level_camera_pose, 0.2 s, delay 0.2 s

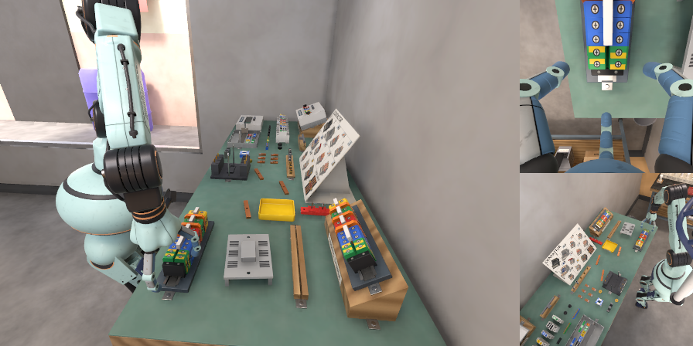R -200 426 421, 1 99 17, 83 9 -55, 104, tips 0 -61 147, 52 31 147, -50 29 147. Base. Camera 1328, 1 44 90, 100 -1 0
R450607355501599517583509445104t500500500i500500500m500500500 B500500500

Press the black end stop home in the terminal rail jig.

R450597357501599515583508445110t500497500i503502500m496502500
